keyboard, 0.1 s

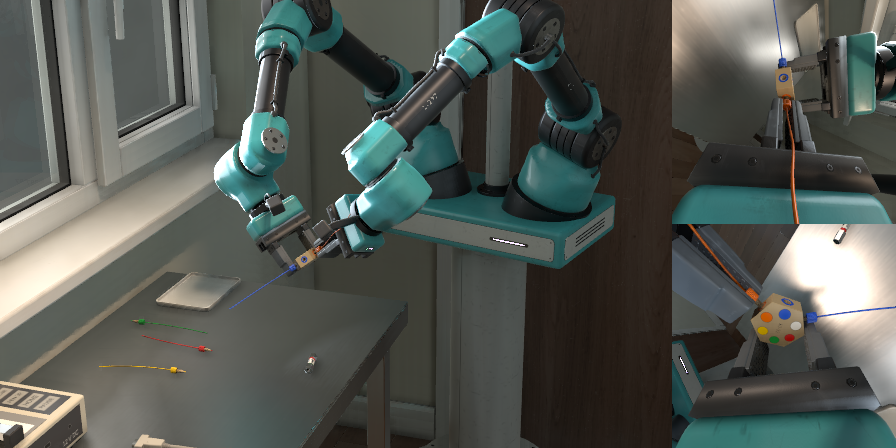R -75 714 1810, 54 77 -35, -80 33 -50, 44. L -29 680 1780, -63 65 43, -31 -71 63, 8. Camera 1611, -1 34 94, 100 2 0

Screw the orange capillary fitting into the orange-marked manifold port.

R> x10 L> f2 s2 k7 e7 j5 x8
